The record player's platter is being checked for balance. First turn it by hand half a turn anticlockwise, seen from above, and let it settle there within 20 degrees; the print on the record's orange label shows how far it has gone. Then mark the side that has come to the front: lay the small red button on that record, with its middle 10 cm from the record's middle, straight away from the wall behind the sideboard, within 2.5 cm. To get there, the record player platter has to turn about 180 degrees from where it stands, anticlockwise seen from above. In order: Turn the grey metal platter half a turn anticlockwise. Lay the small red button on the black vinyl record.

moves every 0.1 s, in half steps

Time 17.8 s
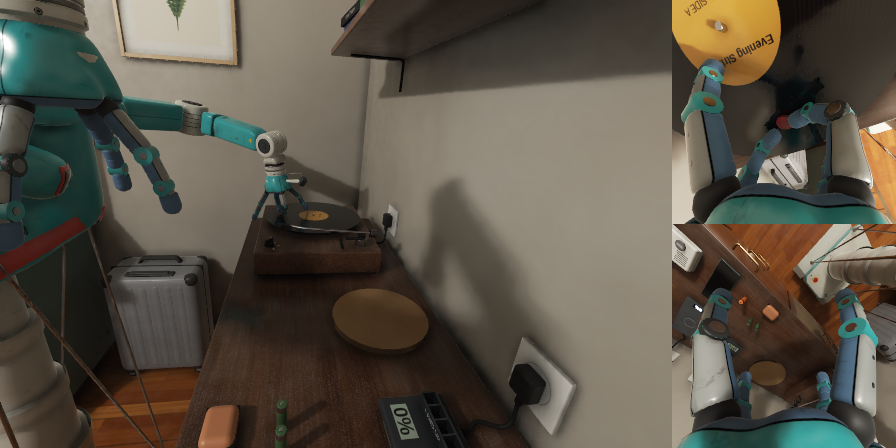C521 R446524315499600499487501599126t500427623i572500623m500572623r428500623e429483246 L464581480513599505538500408017t500516611i579500620m500485612r414500617e390515505

L498494500t500513501i509500495m500486500r494500496
L498488500t500516504i513500492m500480505r492500494
L498476500t500515505i512500492m500483506r492500494
L498454498i509500494r494500495
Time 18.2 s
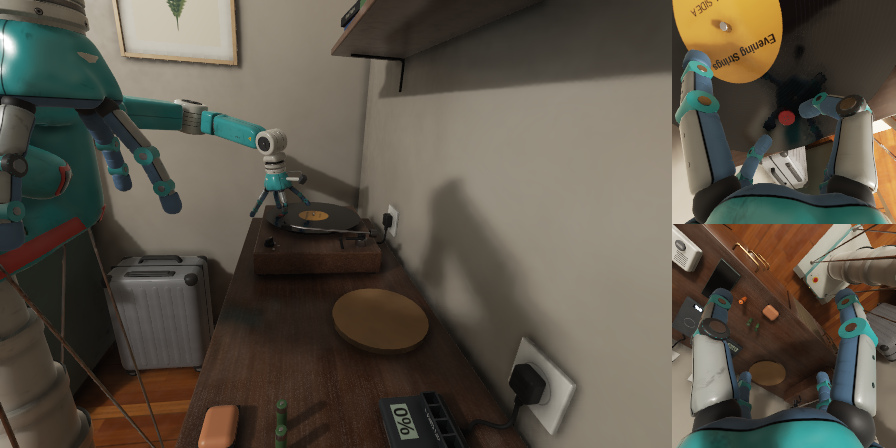C521 R446524315499600499487501599126t500427623i572500623m500572623r428500623e429483246 L464579480513599505538500408050t500532614i590500613m500468616r408500612e390514505

L497430496i506500495
L490410497m500498500
L481400497
L471398494r499500499
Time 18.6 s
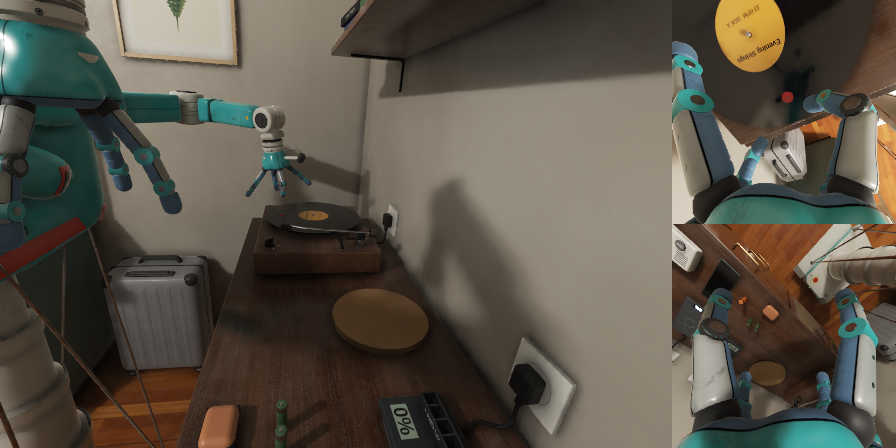C521 R446524315499600499487501599126t500427623i572500623m500572623r428500623e429483246 L462562480513599505538500408058t500535616i595500609m500464617r404500609e388506506

L465408493
L469432494t500501501
L477456497
L488478500
